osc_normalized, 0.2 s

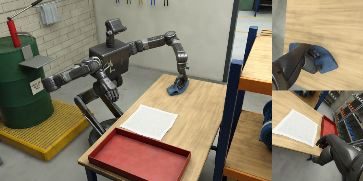R 411 -324 163, 0 0 -100, 100 0 0, 45, tips 15 17 124, 21 76 125, 4 77 125, -12 76 122, -28 79 109. L 523 218 48, -30 -52 -80, -41 -69 60, 35, tips 15 -22 125, 21 -72 125, 4 -72 126, -12 -70 122, -28 -73 110. Base. Camera 1431 -1144 953, -61 62 -50, 73 68 -5

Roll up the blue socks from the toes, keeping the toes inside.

[0.000, 0.000, 0.000, 0.000, 0.000, 0.000, 0.07, 0.000, 0.000, 0.000, 0.000, 0.000, 0.000, 0.000, 0.000, 0.000, 0.000, 0.000, 0.000, 0.000, 0.000, 0.000, 0.012, 0.019, 0.021, 0.013, -0.004, -0.001, 0.27, 0.003, -0.009, -0.004, 0.000, 0.000, 0.000, 0.000, 0.000, 0.000, 0.000, 0.000, 0.000, 0.000, 0.000, 0.000, 0.000, 0.000, 0.000]
